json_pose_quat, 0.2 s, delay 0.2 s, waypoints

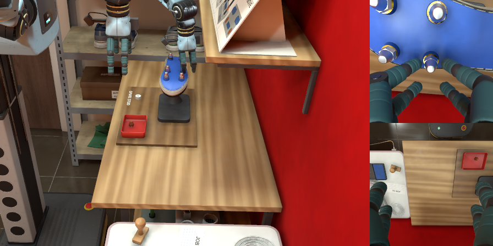R 359 -200 418, 0 0 -100, 0 100 0, 112, tips 19 -66 131, 19 66 131, -19 66 131, -19 -66 131. L 570 128 235, 10 1 -99, -9 100 0, 24, tips 19 20 131, 19 -20 131, -19 -21 131, -19 20 131. Base. Camera 496 -1264 940, 4 82 -57, 100 -2 5
{"right": {"position": [0.359, -0.200, 0.418], "rotation": [0.001, 0.000, -1.000, -0.001], "gripper": 0.112, "thumb": [0.019, -0.066, 0.131], "index": [0.019, 0.066, 0.131], "middle": [-0.019, 0.066, 0.131], "ring": [-0.019, -0.066, 0.131]}, "left": {"position": [0.570, 0.128, 0.235], "rotation": [0.052, -0.045, 0.998, 0.001], "gripper": 0.024, "thumb": [0.019, 0.020, 0.131], "index": [0.019, -0.020, 0.131], "middle": [-0.019, -0.021, 0.131], "ring": [-0.019, 0.020, 0.131]}, "base": [0.000, 0.000, 0.000]}

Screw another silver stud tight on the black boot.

{"left": {"position": [0.569, 0.125, 0.236], "rotation": [0.050, -0.015, 0.999, -0.005], "gripper": 0.000, "thumb": [0.019, 0.012, 0.131], "index": [0.019, -0.012, 0.131], "middle": [-0.019, -0.012, 0.131], "ring": [-0.019, 0.013, 0.131]}, "base": [0.000, 0.000, -0.001]}
